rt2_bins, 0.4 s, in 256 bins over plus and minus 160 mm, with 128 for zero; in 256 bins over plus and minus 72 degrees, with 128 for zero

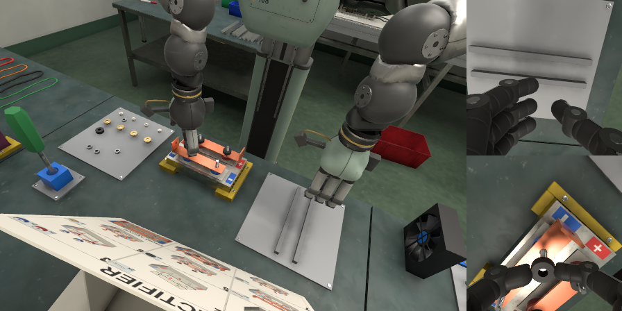R 539 -46 88, 0 0 -100, -70 -71 0, 18, tips 0 -20 129, 23 93 137, 0 16 130, -23 91 138. L 525 281 119, 0 -1 -100, -100 -5 0, 13, tips 0 16 145, 23 -15 146, 0 -15 147, -23 -15 147. Base. Camera 903 200 517, -66 -23 -72, -44 89 12

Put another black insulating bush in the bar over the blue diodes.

0 128 127 125 128 128 128 248 128 128 128 128 128 128 128 128 128 128 128 128 128 128 128 128 128 128 226 128 128 128 128 128 128 128 128 128 128 128 128 128 128 128
